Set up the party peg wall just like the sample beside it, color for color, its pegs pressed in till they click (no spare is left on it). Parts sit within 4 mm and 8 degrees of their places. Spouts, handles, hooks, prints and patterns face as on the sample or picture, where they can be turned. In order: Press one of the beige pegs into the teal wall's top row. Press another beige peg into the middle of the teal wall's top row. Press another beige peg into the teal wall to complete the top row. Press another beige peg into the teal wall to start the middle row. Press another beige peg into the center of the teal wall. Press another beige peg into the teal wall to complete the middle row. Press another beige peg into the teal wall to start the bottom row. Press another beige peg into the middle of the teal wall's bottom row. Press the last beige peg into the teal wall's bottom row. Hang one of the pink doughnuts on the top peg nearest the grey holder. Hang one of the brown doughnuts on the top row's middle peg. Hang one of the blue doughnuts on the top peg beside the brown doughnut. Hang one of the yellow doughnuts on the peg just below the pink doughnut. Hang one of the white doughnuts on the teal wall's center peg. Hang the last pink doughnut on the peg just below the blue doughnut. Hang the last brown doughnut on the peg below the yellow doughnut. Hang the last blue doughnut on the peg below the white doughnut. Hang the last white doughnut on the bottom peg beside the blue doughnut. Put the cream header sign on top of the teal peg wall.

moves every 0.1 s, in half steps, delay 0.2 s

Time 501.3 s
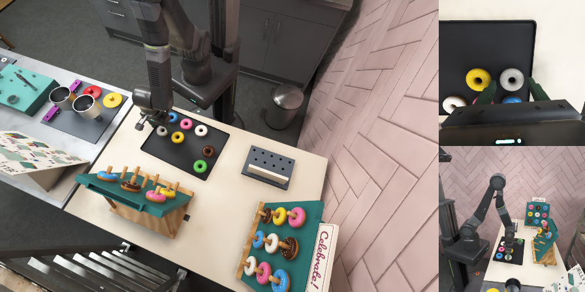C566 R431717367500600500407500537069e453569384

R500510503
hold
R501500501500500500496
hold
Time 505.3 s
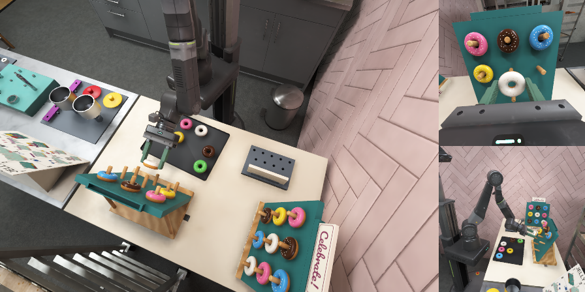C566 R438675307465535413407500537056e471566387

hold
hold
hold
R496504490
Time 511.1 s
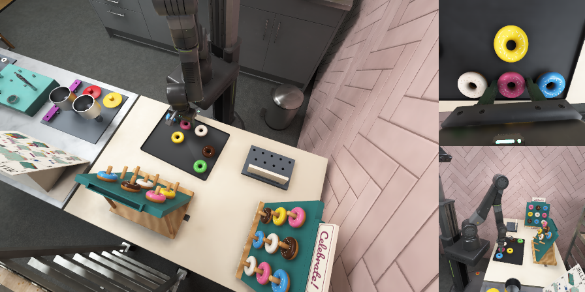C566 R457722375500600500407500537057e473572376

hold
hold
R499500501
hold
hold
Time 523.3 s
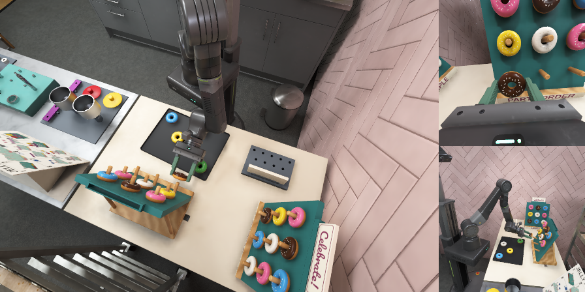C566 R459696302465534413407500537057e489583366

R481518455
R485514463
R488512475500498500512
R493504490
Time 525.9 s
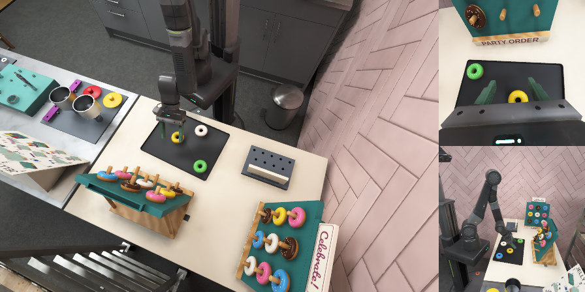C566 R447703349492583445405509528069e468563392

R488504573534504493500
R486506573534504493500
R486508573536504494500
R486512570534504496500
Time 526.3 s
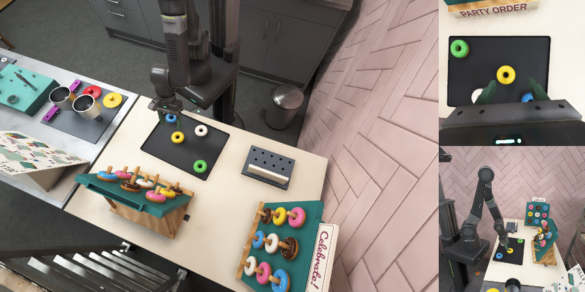C566 R444704366496595469406507533069e465559402

R487522560530502497500
R488530546523502498500
R492530527514502501500
R494524511506500500500
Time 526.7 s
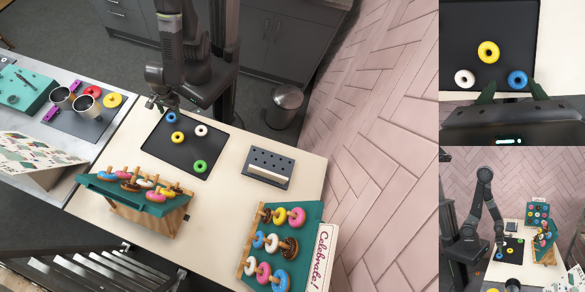C566 R441707381500600493407502536069e462560401

R496512504
hold
R500500500
hold
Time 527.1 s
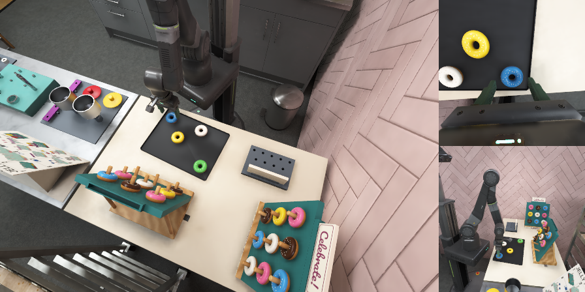C566 R440712384500600500407500537069e459563393

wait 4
R500500500
hold
hold
hold
R500516500
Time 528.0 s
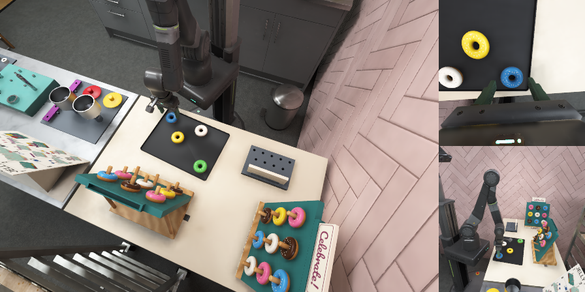C566 R439712384500600500407500537069e458563393

R500532500500502500500
R500538500
R500536500500500500496
R501524501
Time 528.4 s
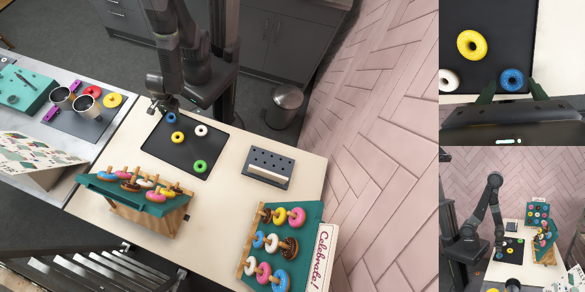C566 R439717384500600500407500538069e457566387

R501510501
hold
hold
hold
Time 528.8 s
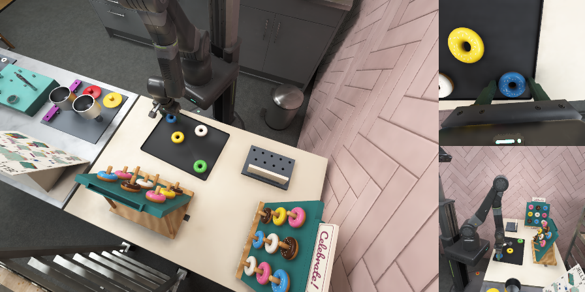C566 R440721384500600500407500537069e455571379

hold
R499500501500500500496
hold
R501500501500500500496
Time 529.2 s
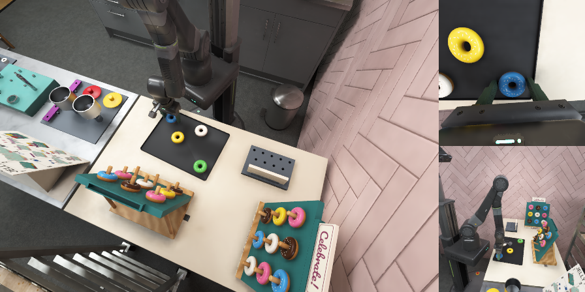C566 R440721384500600500407500537061e455571379

hold
R501498501500500500496
R499498501
R499496501500500500496
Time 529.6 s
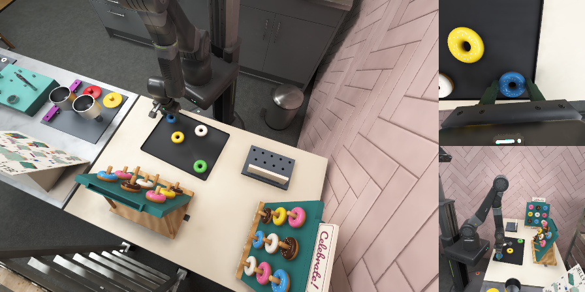C566 R440721384500600500407500537055e455572379

R500470500
R502440496496500501500
R504436475483498502500
R505450449471498504500
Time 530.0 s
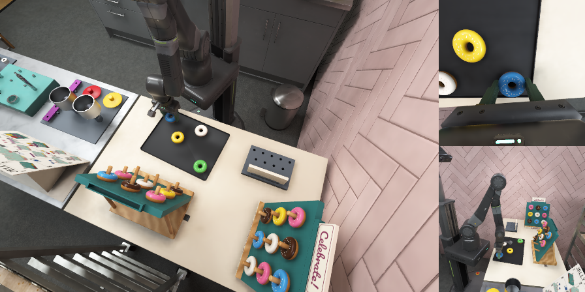C566 R439717383500600500407500537055e456569383

R503468435466498507500
R500480435463498507500
R499486433463496507500
R497486432464496508500
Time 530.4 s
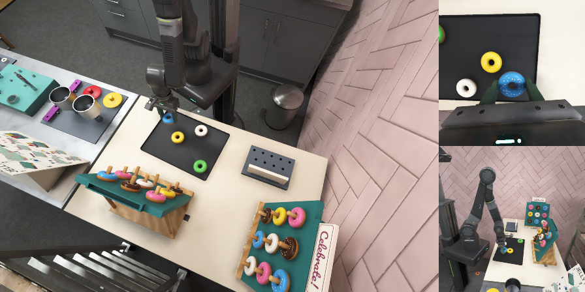C566 R440707372496598478407504536055e462561399

R497486432464498508500
R499486433463498510500
R500484432463498510500
R502482431464500511500
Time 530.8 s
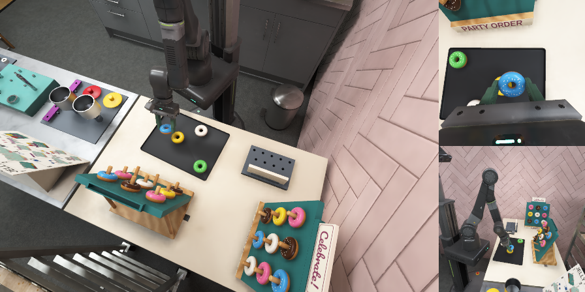C566 R439704357490588453406507532055e463562395

R502480431465504513500
R504478431465504515500
R506478432465504515500
R507478431467506517500
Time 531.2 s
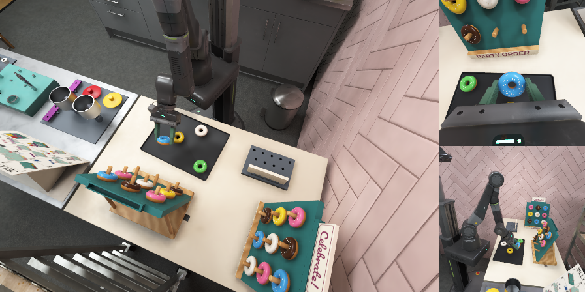C566 R439700341482570431405506531055e465567385

R506478427467506517500
R505480425468506516500
R502488428472506514500
R497494432478506512500
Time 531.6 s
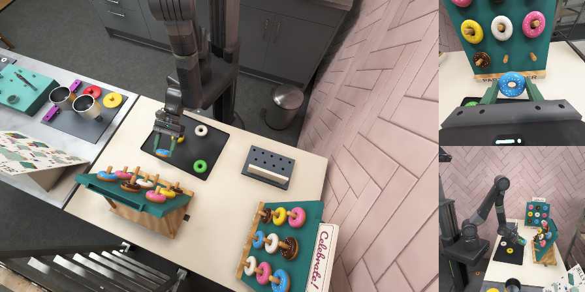C566 R441696325471548417406502534055e472574374

R494500449487504507500
R493504471
R495502488499500501500
hold
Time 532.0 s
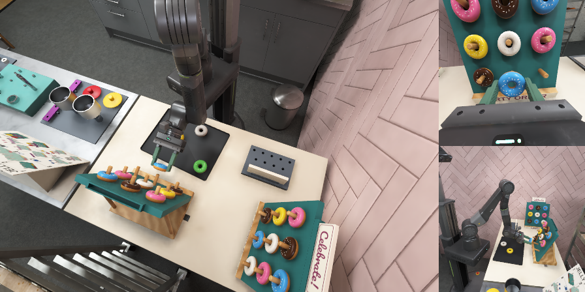C566 R440695311465534413407500537055e475582364

R500498503
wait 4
R498498504
hold
hold
hold
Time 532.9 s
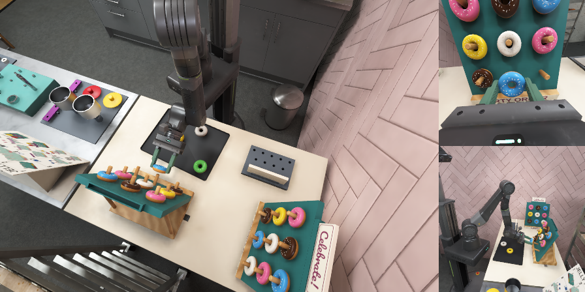C566 R440695311465534413407500537055e474583363

R496502490
R490508477
R483514464
R481518455
R485516463
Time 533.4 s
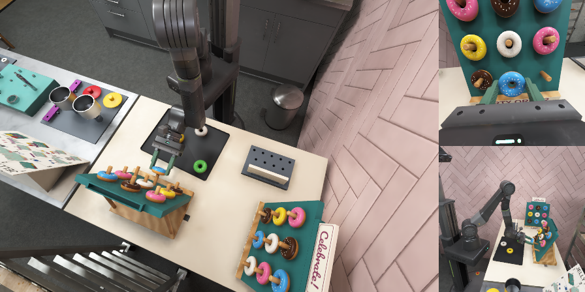C566 R439696308465534413407500537055e473584362

R488512475500500500514
R495504488
hold
hold
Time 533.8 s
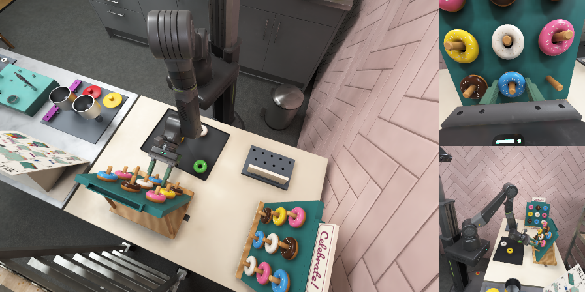C566 R435700299465534413407500537055e470588358

hold
hold
R510488532
R521478562501498499500
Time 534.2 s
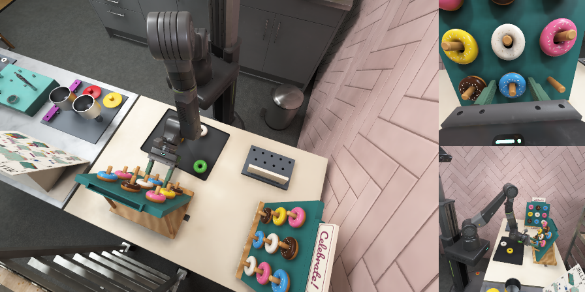C566 R435700299465534413407500537069e470588358

R531476578507496493500
R533486584513494488500
R532498576521490484500
R527508565525488480500
